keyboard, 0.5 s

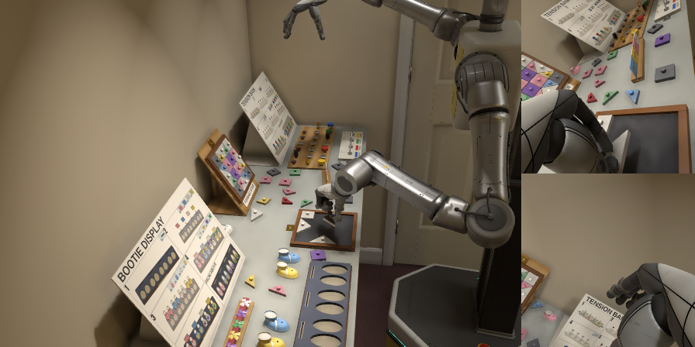R 126 361 1646, -5 100 2, -94 -5 33, 104, tips 9 -10 133, 25 112 135, 7 113 135, -11 113 131. L 165 818 1222, -4 100 4, 45 6 -89, 0, tips 18 -39 122, 19 -62 124, 7 -47 74, -11 -44 66. Camera 880, -3 47 88, 100 6 0

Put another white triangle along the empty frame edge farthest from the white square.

L> d42 f19 s3 e1 middle 0 0 1 ring 0 0 1
